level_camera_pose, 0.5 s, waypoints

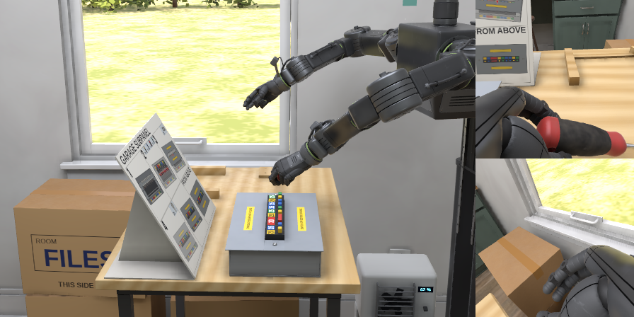R 31 428 2127, -66 60 -44, -39 22 89, 18, tips 13 24 104, 20 54 105, 5 55 105, -8 34 56, -18 33 50. L 117 551 1712, -10 80 59, 96 -7 26, 18, tips 11 -26 104, 20 -58 106, 5 -56 102, -8 -36 47, -18 -35 43. Base. Camera 619, 0 27 96, 100 1 0
R508607782434560456461522589018t500500500i500500500m500500500r500500500l500500500 L529638678490580559596493526018t500500500i500500500m500500500r500500500l500500500 B500500500

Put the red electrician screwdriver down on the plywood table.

L529650674479578559596503529003t504483494i498519493r500501500l501501501
